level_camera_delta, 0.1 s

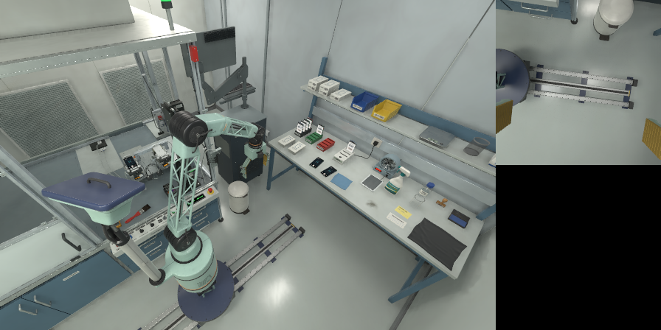R 53 1053 1007, 2 100 0, 78 -2 62, 176. Base. Camera 1450, 0 70 71, 100 0 0

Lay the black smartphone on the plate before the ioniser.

R447505498500500502500
